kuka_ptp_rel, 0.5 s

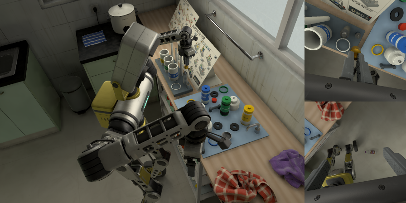R joints -16 138 43 92 -42 102 -147, 368 -269 479, 0 0 -100, 0 -100 0, 110. L joints 111 118 -92 122 -89 109 49, 211 491 238, 1 -1 -100, 70 -71 1, 8. Torso joints 446. Base. Camera 412 -639 1158, -26 63 -74, 96 26 -12

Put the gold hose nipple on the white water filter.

R: PTP_REL {A1 -0.31, A2 -0.27, A3 0.38, A4 0.22, A5 -0.29, A6 -0.02, A7 0.28}
L: PTP_REL {A1 -21.91, A2 12.52, A3 13.09, A4 -11.13, A5 4.12, A6 -9.48, A7 -3.14}
L: GRIP(0.3)
SET_torso({t1 1.4})
